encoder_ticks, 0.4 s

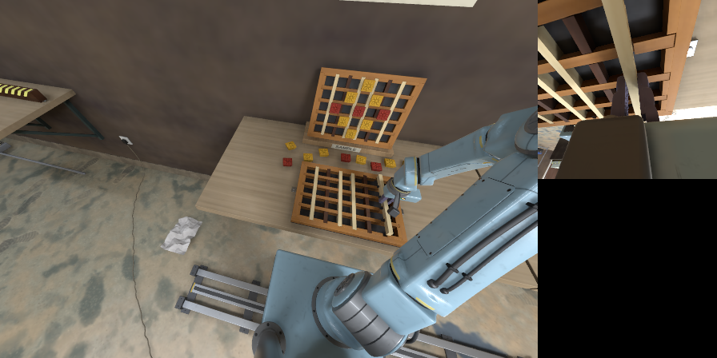R joints 36 29 19 128 -28 26 -6, 438 -140 58, 6 -1 -100, 0 -100 0, 13. Torso joints 528. Base. Camera 11 202 656, 57 14 -81, 24 -97 0
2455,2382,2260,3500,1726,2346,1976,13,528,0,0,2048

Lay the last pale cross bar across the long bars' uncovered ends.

2447,2400,2252,3493,1723,2340,1981,0,528,0,0,2048
